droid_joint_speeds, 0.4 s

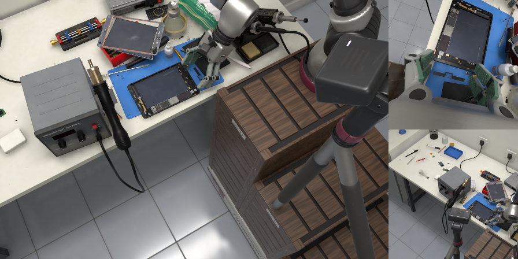R joints -40 26 139 108 26 26, 475 264 839, 1 56 -83, 100 0 1, 88. Camera -67 586 1821, 35 -20 -91, -50 -87 0

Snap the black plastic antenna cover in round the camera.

[0.03, 0.09, 0.01, 0.14, 0.04, -0.19, 0.27]
